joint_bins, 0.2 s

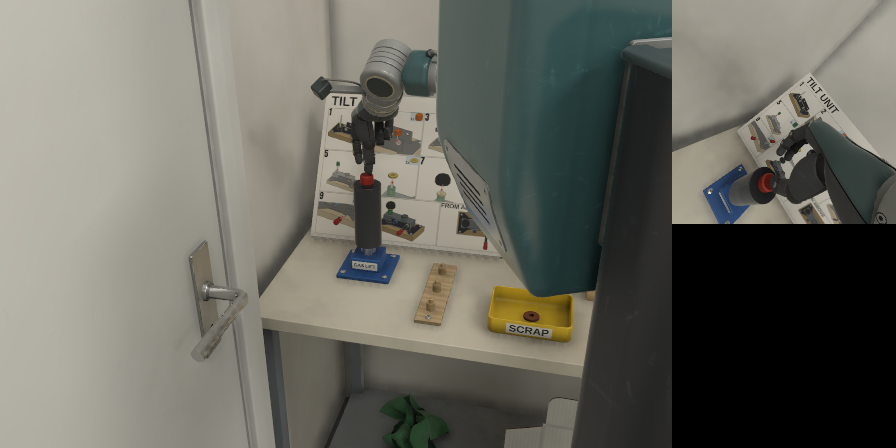R joints 66 8 -75 65 31 -68 60, 693 68 209, 3 0 -100, 100 0 3, 29, tips 15 25 125, 23 69 126, 6 69 125, -10 40 66, -21 39 59. Torso joints 842. Base. Camera -420 280 666, 88 -12 -46, -16 -99 -4

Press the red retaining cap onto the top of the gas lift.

128 127 123 123 130 133 130 79 128 128 128 128 128 128 128 128 128 128 128 128 128 128 128 128 128 128 128
